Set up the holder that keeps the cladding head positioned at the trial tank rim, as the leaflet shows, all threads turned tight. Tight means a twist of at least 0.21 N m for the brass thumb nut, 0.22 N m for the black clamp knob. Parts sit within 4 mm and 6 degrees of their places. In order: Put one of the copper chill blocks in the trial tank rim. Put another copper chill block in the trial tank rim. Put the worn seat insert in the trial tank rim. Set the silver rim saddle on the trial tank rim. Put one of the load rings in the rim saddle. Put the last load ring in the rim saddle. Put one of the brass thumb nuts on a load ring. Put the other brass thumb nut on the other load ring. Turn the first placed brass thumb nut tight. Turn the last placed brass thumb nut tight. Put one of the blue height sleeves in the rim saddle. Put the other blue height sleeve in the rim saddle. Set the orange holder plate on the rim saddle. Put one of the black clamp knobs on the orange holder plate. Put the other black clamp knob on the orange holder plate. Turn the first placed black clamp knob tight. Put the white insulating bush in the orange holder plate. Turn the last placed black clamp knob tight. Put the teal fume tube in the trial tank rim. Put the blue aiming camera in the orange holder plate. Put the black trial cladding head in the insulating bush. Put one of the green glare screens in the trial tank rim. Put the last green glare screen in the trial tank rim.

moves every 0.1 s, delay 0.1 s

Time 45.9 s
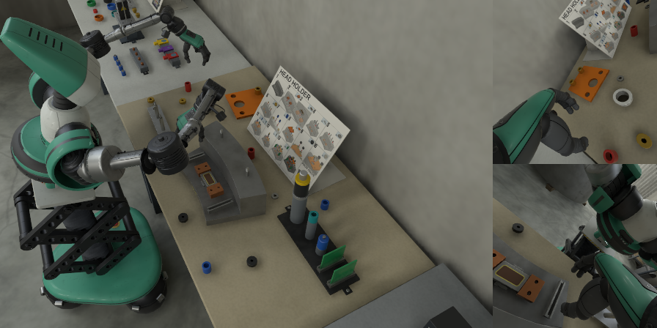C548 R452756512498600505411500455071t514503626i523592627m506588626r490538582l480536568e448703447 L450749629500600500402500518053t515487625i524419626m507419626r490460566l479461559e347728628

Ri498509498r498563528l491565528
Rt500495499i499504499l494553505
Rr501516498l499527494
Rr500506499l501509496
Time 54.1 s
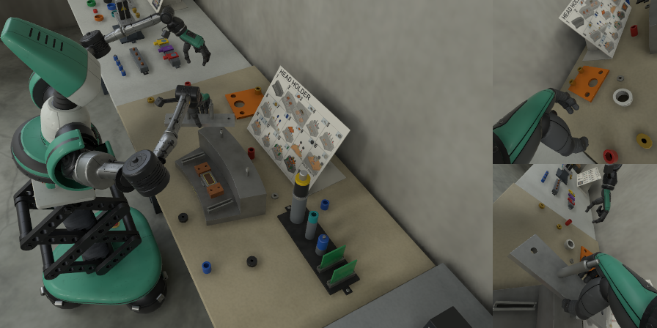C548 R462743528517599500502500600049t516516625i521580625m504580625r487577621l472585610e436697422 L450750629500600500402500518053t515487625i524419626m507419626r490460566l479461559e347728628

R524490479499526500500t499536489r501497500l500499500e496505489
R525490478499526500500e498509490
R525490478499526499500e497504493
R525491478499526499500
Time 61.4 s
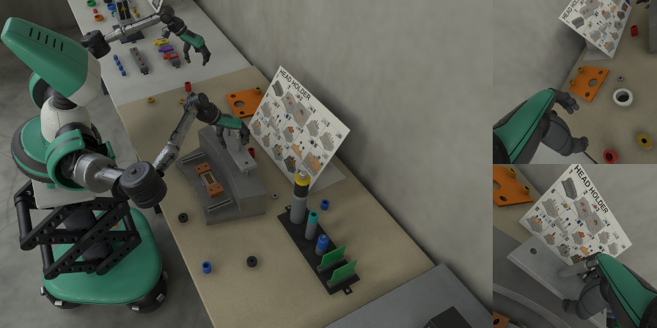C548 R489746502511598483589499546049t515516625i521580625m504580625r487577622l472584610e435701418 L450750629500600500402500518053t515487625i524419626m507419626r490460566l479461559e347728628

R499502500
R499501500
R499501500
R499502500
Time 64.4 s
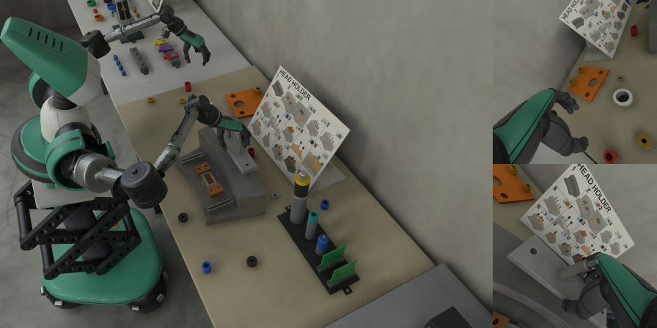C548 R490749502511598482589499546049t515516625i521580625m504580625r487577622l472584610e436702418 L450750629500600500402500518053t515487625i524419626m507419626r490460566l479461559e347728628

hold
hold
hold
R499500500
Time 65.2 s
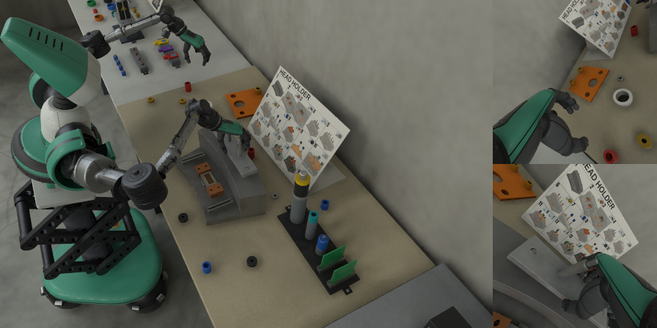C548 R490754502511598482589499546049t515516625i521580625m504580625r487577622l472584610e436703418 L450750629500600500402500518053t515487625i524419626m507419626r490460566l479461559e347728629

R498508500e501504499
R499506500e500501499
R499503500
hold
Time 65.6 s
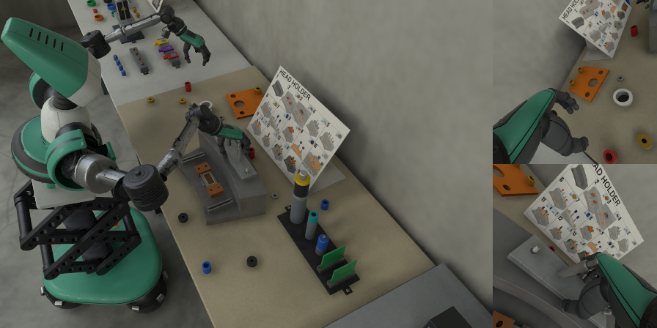C548 R490758502511598482589499546049t515516625i521580625m504580625r487577622l472584610e436704418 L450750629500600500402500518053t515487625i524419626m507419626r490460566l479461559e347728629

R499499500
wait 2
R499500500t500519497i500489499m500494499r501498500
R499499500t500499500i500499500m500499500r500499500
Ri500501500m500501500r500501500l500501500
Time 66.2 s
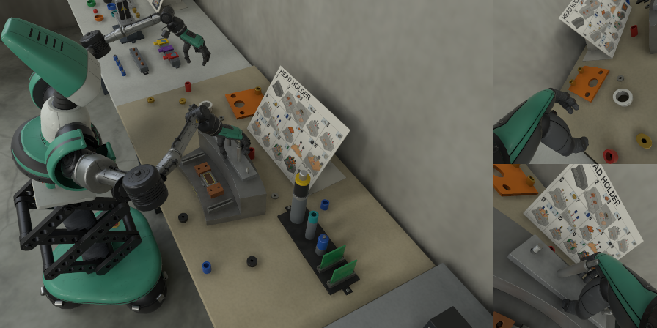C548 R490758502511598482589498546050t516515625i521581626m504581626r487577622l472584610e436704417 L450750629500600500402500518053t515487625i524419626m507419626r490460566l479461559e347728629

Rt500499500i500502500m500502500r500502500l500502500
Rt500499500i500502500m500502500r500503500l500503500
Rt500498500i500502500m500503500r500504500l500503500
Rt500491500i500507500m500508500r500509500l501504499
Rt500490500i500509500m500509500r500510500l500509497
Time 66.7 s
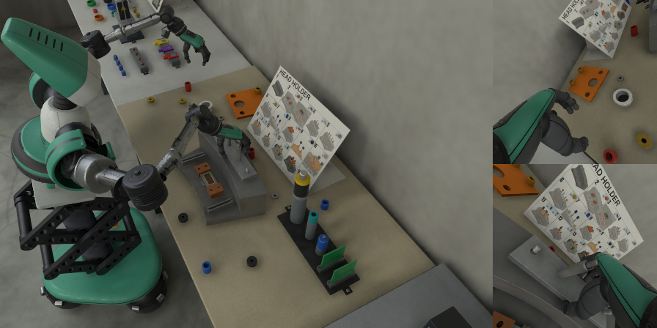C548 R490757502511598482589499546056t516512625i521584626m504584626r487581622l472588610e436704418 L450750629500600500402500518053t515487625i524419626m507419626r490460566l479461559e347728629

Ri500506500m500505500r500507500l500507498
Rt500498500i500501500m500500499l500503499
Ri500498500l500498501
Rm500499500l500497501
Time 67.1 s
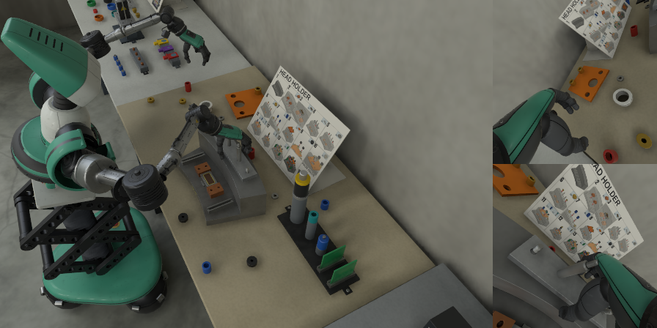C548 R490757502511598482589499546071t515504625i521590626m504590625r487590622l472595607e436704418 L450750629500600500402500518053t515487625i524419626m507419626r490460566l479461559e347728629

hold
R501500500
hold
Rl500499500
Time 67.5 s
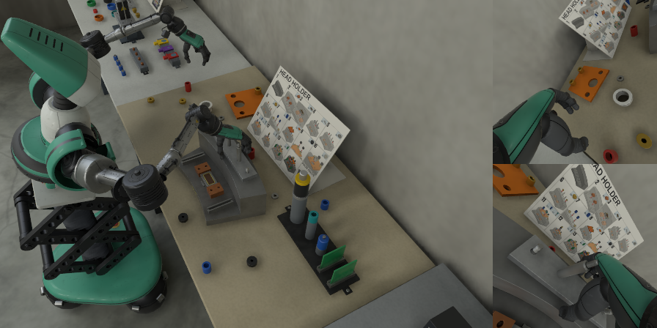C548 R490758502511598482589499546070t515504625i521589626m504590625r487590622l472592608e436704418 L450749629500600500402500518053t515487625i524419626m507419626r490460566l479461559e347728629

hold
Rl500500501
Rl500501500
Li500499500m500501499
Lt500506501i498493501m499513494
Lt500515501i495484501m498529479
Lt500521499i493482499m499534460
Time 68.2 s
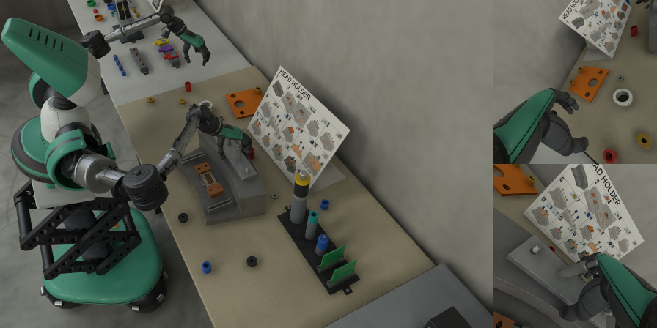C548 R490758502511598482589499546070t515504625i521589626m504589625r487590622l472592608e436704418 L450749629500600500402500518055t515491625i523415626m506427622r490460566l479461559e347728629

Lt500518497i494483497m501522458
Li496490497m501509475
Lm501502491
Lm500500496
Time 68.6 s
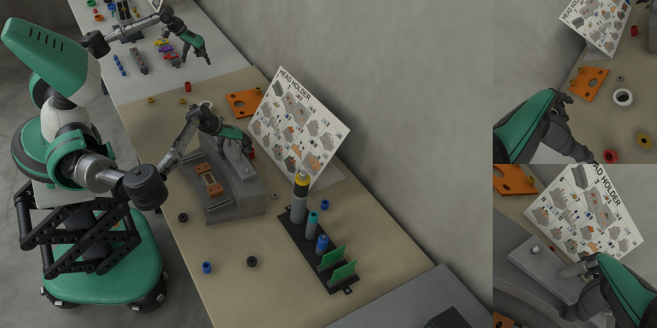C548 R490758502511598482589499546070t515504625i521589626m504589625r487590622l472592608e436704418 L450749629500600500402500518070t515511623i516395624m506457578r490460566l479461559e347728629

Lt500501500
hold
Lm500500499
hold
R499497500 L500495499t500489502i500505502
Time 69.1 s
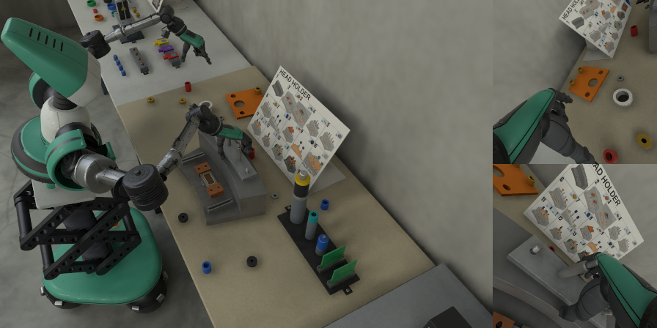C548 R490758502511598482589499546070t515504625i521589626m504589625r487590622l472592608e436704418 L450749629500600500402500518072t515512623i515394624m506456575r490460566l479461559e347728629

R499494500 L501489498t500484502i500511502
R500488500 L504482492t500485499i500511501
R500482500 L509479484500499500500t500490494i500512498
R500475500 L516482472t500491488i500511491
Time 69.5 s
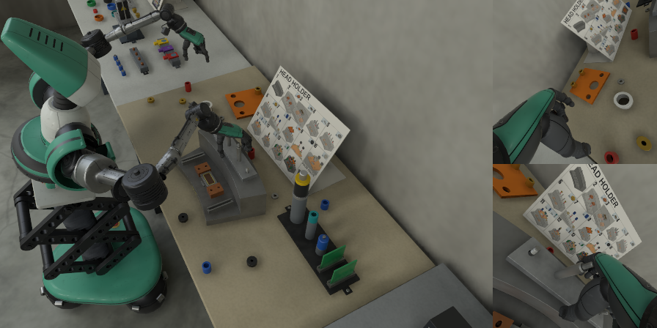C548 R490753502511598482589499546070t515504625i521589626m504589625r487590622l472592608e436703418 L451744626500600500401500517047t515495623i515408625m506456575r490460566l479461559e350726628

R500469500 L522489462500498500500t501490484i500513484
R501462500e496487502 L528498452500498500500t501490488i501511485
R501456500e495484503 L533505445500497500500t500494493i501509491
R506453497501500500500e496486504 L534516442500497500500i500503497
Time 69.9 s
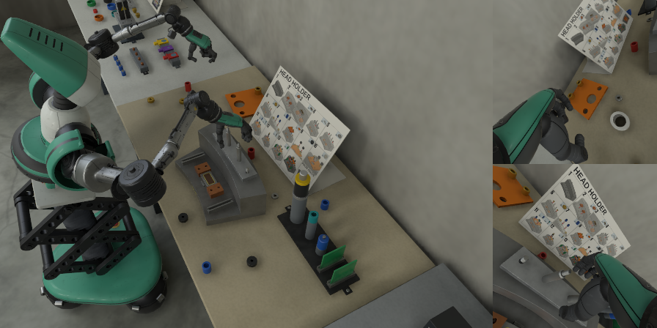C548 R490739502511598482589499546070t515504625i521589626m504589625r487590622l472592608e435698418 L462742608500600500401500514028t516483607i516424608m506456575r490460566l479461559e360725624

R518456493502500501500e497490503 L532529445500496500500t500497499i500503499
R534467487504500502500 L527542453500497500500t500497499m500500499r500500499
R549482482505500503500 L521553464500497500500t500498500m501500500r499500500
R558498479505500503500 L515556476500497499500i500501500m500500499e509520493
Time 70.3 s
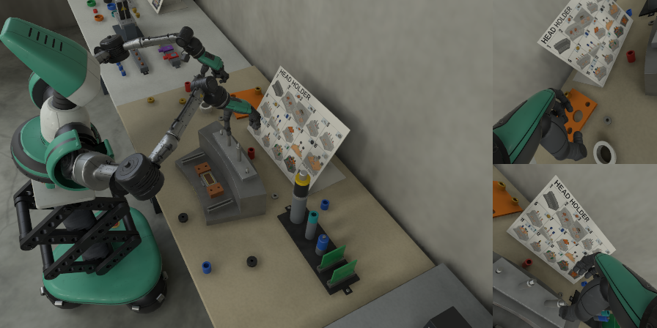C548 R502725497508599487588499547070t515504625i521589626m504589625r487590622l472592608e435697420 L472757588499600500400499510023t516480606i516427607m506456574r490460566l478461559e371729618

R561506478506500503500 L509554485t501497499i501504499m500500498r500500498l500500499e503519496
R558514478506500502500 L504547492500499499500t500501500i500501500m499500500r501500500l501500500
R554521478506501502500 L501540496t500498499i500503499m500500499r500500499l501500499
R547528481505501502500 L501530498t500501501i499498501m500500501r500500501l500500501
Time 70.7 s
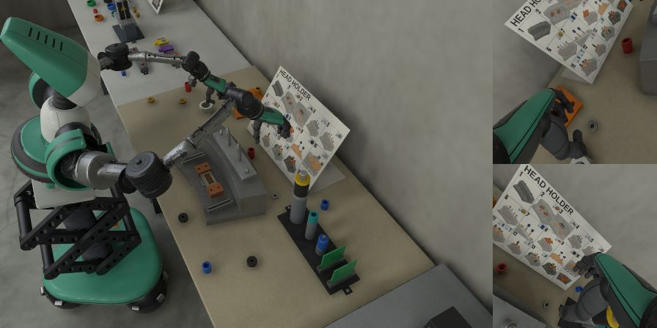C548 R525730489503600495588500547070t515504625i521589626m504589625r487590622l472592608e440701426 L475777584500600500400500508021t516479606i517429607m506456573r490460565l479461559e372737617

R537533485505500502500 L500521499i500498501
R524534490504500501500 L500513500
R513532494e504511501 Lm500500501
R506526497
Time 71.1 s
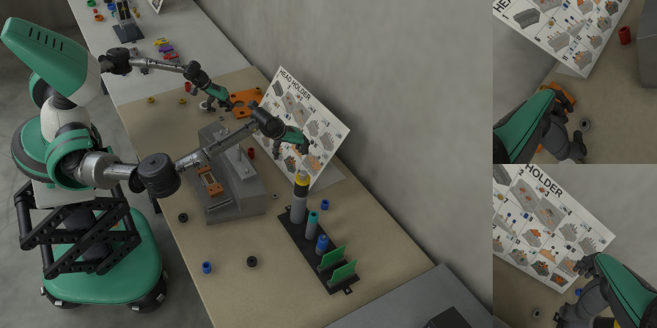C548 R536743484500600500589500547070t515504625i521589626m504589625r487590622l472592608e444707429 L475783583500600500400500508022t516479607i517427608m506456574r490460566l478461560e371740616

R502519499
R501511500
R500505500
hold
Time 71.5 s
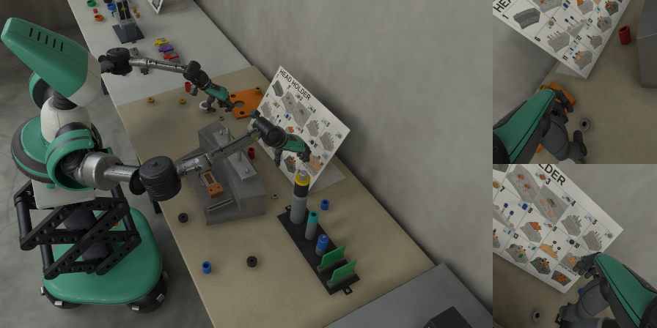C548 R537749484501600500589499546070t515504625i521589626m504589625r487590622l472592608e444708429 L475783583500600500400500508022t516479607i517427608m506456574r490460566l478461560e371740616

hold
hold
L500504500
L501509499
L501514499
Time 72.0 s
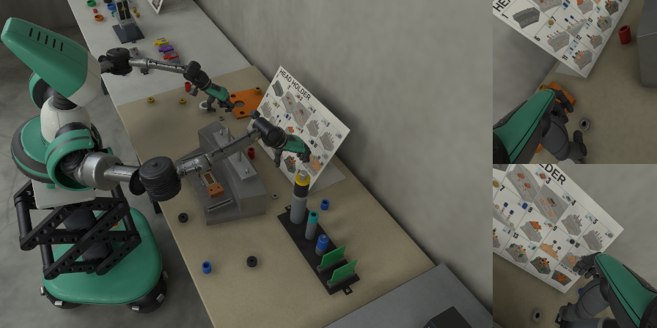C548 R537749484501600500589499546070t515504625i521589626m504589625r487590622l472592608e444708428 L475785583500600500400500508022t516479607i517427608m506456574r490460566l478461560e371741616

L502516499
L501517499
L500515499t501497500i500503500e501502498
L499511500t501495500i500505500e500501499
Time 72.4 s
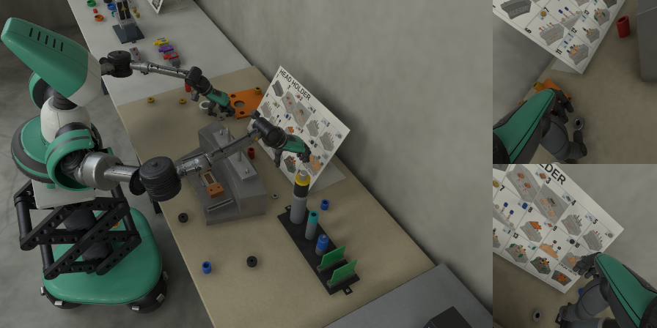C548 R537749484501600500589499546070t515504625i521589626m504589625r487590622l472592608e444708428 L476791583500600500400500508022t516479607i517428608m506456574r490460566l478461560e372743615

L500507500e500501499
Li500505500
L500501500t500498500i501505500
Li501505500
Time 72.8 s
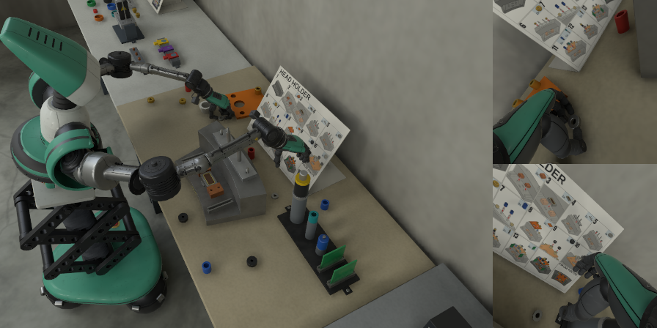C548 R537749484501600500589499546070t515504625i521589626m504589625r487590622l472592608e444708428 L476793583500600500400500508014t517474607i517434608m506457574r490460566l478461560e372743615

Lt500498499i501505500
Lt500497499i500505500
Lt500499499i500501499
Lt500497498i500503498m500500498r500500498l501500498
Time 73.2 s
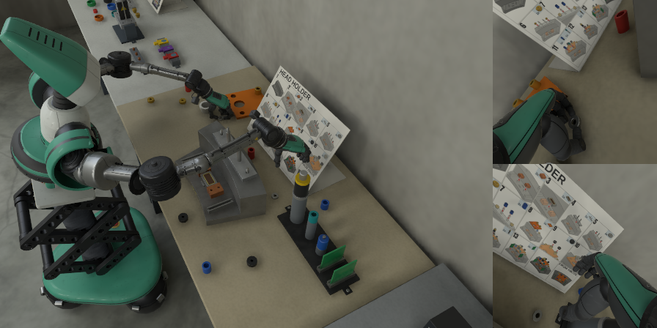C548 R537749484501600500589499546070t515504625i521589626m504589625r487590622l472592608e444708428 L476793583500600500400500508011t517473607i518437608m506457574r490460566l478461560e372743615

L500499500t500494498i501505497m500500497r500500497
L500496500i501506497m500500497l501500497
L500493500t500494498i501508497m500500497r500500497
L500489500m500500497r500500497l500500498
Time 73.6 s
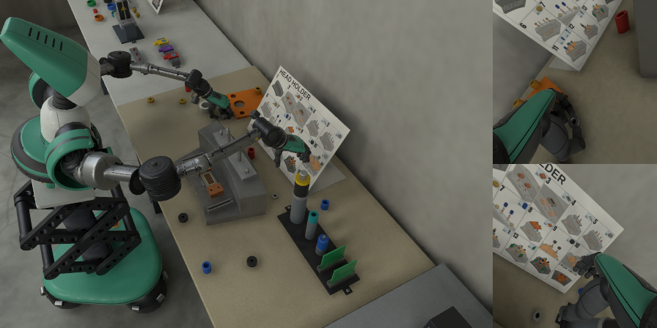C548 R537749484501600500589499546070t515504625i521589626m504589625r487590622l472592608e444708428 L476792583500600500400500508010t517471607i518437608m506456571r490460563l479460557e372743615

L500485500m500500497r500500497l500500498
L500479498m500500497r500500497l500500498
L500473495
L500467489m500500497r500499497l500499498
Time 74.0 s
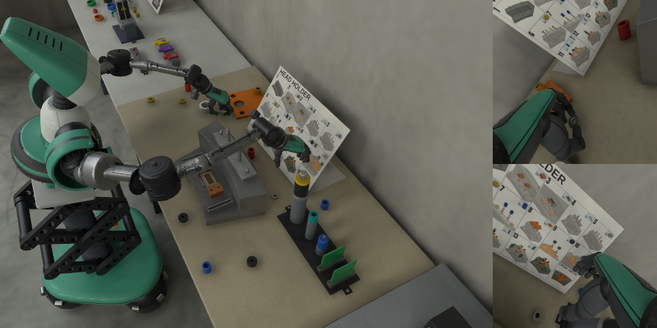C548 R537749484501600500589499546070t515504625i521589626m504589625r487590622l472592608e444708428 L476784582500600500400500507010t517471607i518436608m506456567r490460559l479460554e372740616

L501463481
L502460471m500500497l500499498e515482493
L503460461e519480489
L504462453i502509496m500499498r499499499l500499498
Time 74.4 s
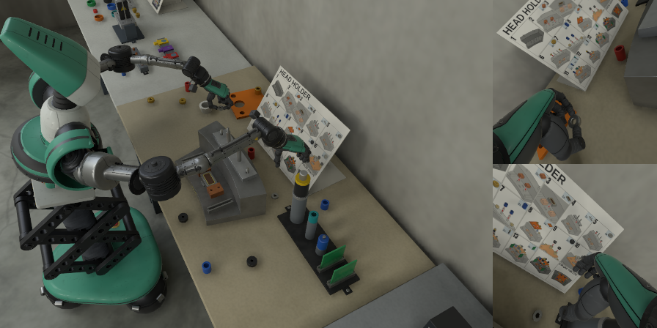C548 R537749484501600500589499546070t515504625i521589626m504589625r487590622l472592608e444708428 L476769572500600500400500508010t517471607i518436608m506456564r490459557l478459552e377734613

L504466448
L504470445
L504473444r500498499
L504475444e526482470
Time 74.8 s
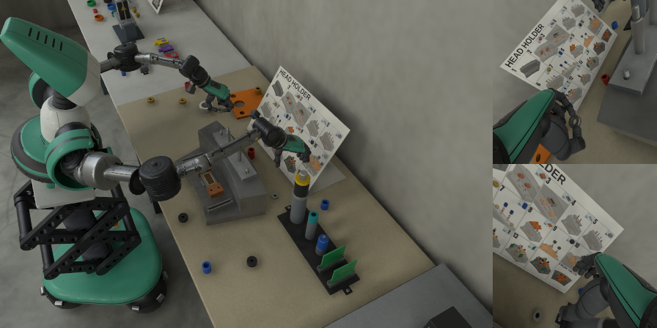C548 R537749484501600500589499546070t515504625i521589626m504589625r487590622l472592608e444708428 L478757550500600500400500508010t518471607i518437608m506455563r490458556l478458551e387728604

L503477447
L503480453
L502486461
L502492467
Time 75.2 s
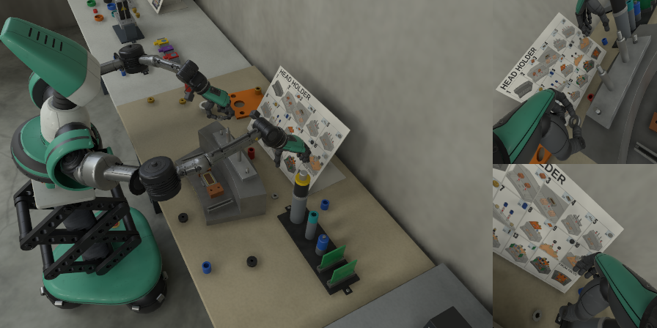C548 R537749484501600500589499546070t515504625i521589626m504589625r487590622l472592608e444708428 L478749531500600500400500508010t518471607i518437608m506455563r490457556l478458551e395722592

L502499476
L501505485
L500507494
hold
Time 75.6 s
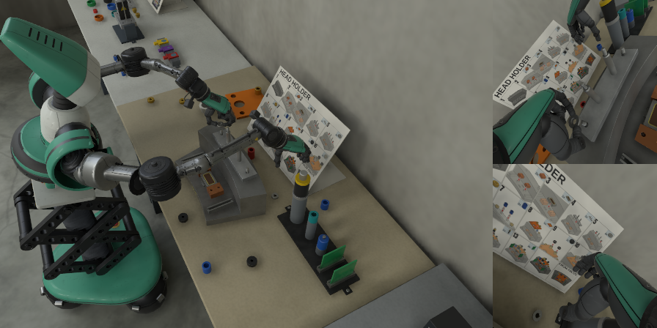C548 R537749484501600500589499546070t515504625i521589626m504589625r487590622l472592608e444708428 L479750524500600500400500508010t518471607i518437608m506455563r490457556l478458551e397722587

L500501500
hold
hold
L500502500
L501504500500499499500
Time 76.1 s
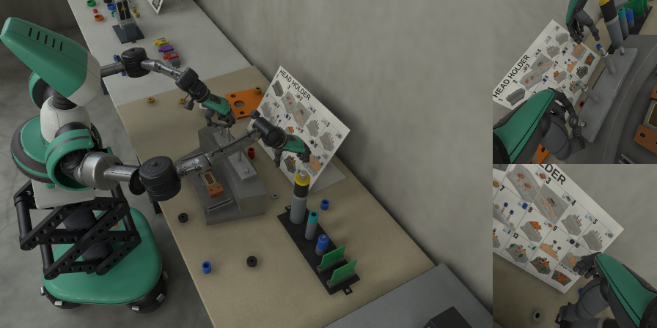C548 R537749484501600500589499546070t515504625i521589626m504589625r487590622l472592608e444708428 L479751524500600500400500508010t518471607i518437608m506455563r490457556l478458551e397723587

L501505500
L501504499499499498500
L500504499
L500504500
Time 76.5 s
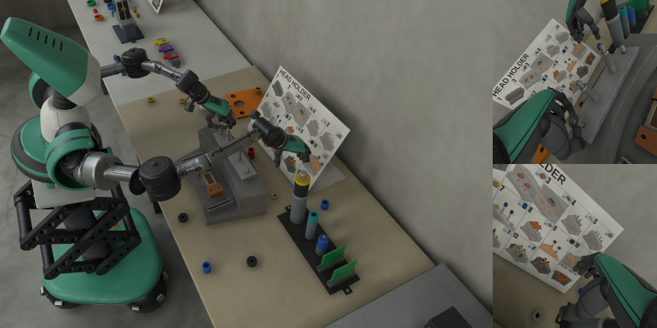C548 R537749484501600500589499546070t515504625i521589626m504589625r487590622l472592608e444708428 L479753524502600499400502506010t518471607i518437608m506455563r490457556l478458551e397724588

L500504500
L500504500
L499505500
L499504500
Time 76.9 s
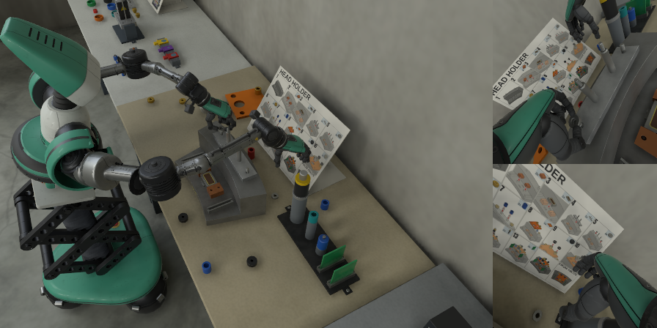C548 R537749484501600500589499546070t515504625i521589626m504589625r487590622l472592608e444708428 L480755524502600499400502506010t518471607i518437608m506455563r490457556l478458551e397725588

hold
L500500500
hold
hold
L500503500e500498501
